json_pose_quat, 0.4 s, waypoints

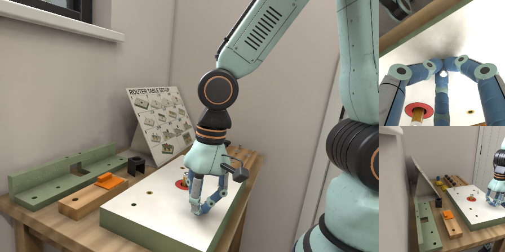R 254 59 36, 0 1 -100, 91 41 1, 3, tips 0 -8 146, 9 6 145, -9 5 146. Base. Camera 167 481 312, 29 -93 -23, -94 -32 10
{"arm": {"position": [0.254, 0.059, 0.036], "rotation": [0.000, 0.545, 0.839, 0.003], "gripper": 0.003, "thumb": [0.000, -0.008, 0.146], "index": [0.009, 0.006, 0.145], "middle": [-0.009, 0.005, 0.146]}, "base": [0.000, 0.000, 0.000]}

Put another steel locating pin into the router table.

{"arm": {"rotation": [-0.001, 0.544, 0.839, 0.002], "gripper": 0.002, "thumb": [0.000, -0.010, 0.146], "index": [0.010, 0.007, 0.145], "middle": [-0.010, 0.006, 0.146]}}
